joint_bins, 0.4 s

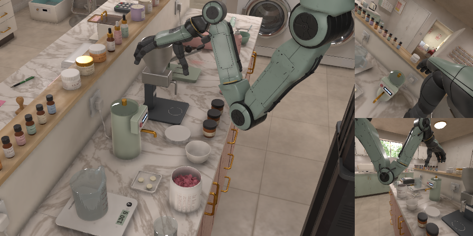R joints 34 19 133 36 -110 -20, 537 -143 348, 19 7 -98, 96 21 20, 115, tips 19 -30 137, 27 141 139, 5 142 139, -16 143 135. Torso joints 782. Camera 169 987 1002, 21 -78 -59, -96 -28 3

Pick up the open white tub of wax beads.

126 88 149 151 131 127 255 128 128 126 128 131 127 128 130 127 128 128 128 128
